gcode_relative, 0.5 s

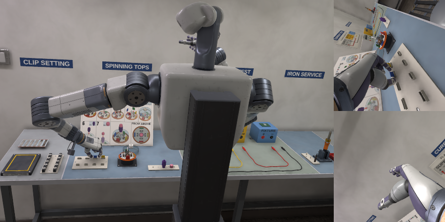R 570 -32 1430, 50 86 11, 86 -51 8, 96, tips 15 -12 123, 21 106 124, 4 106 125, -13 107 122, -28 104 102. L 447 410 827, 46 -4 -89, -3 100 -6, 13, tips 15 -27 125, 15 -66 126, 7 -43 74, -10 -40 66, -22 -39 59. Base. Camera -884 260 1594, 92 -14 -35, -13 -99 8

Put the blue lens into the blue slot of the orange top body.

T2 G91 G1 X-0.2 Y0.4 Z-0.8 A0.0 B0.0 C0.0 S3.3
T2 M100 (thumb) -0.2 -5.5 -0.1
T2 M100 (index) 1.2 5.9 0.0
